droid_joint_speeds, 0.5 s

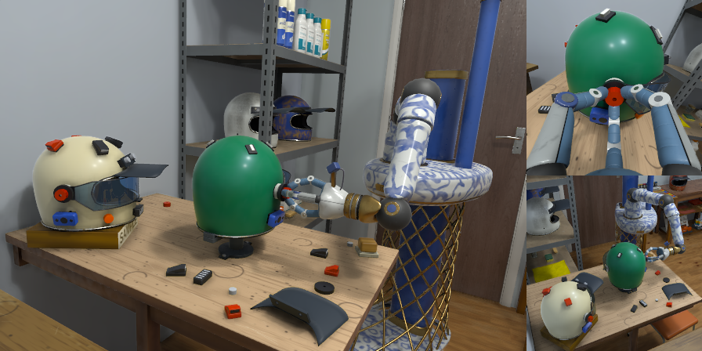R joints -33 76 -8 72 103 -90 72, 622 17 194, 34 -94 0, -91 -33 -26, 21, tips 0 -19 146, 17 9 146, -16 9 146. Torso joints 587. Base. Camera 1253 650 429, -63 -74 -21, -77 64 5

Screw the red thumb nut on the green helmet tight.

[-0.04, 0.02, -0.07, -0.01, 0.06, 0.04, 0.63, 0.96, 0.000, 0.010, -0.007, -0.013, -0.008, -0.012, 0.011, -0.007, -0.012, 0.002, 0.000, 0.000, 0.000]
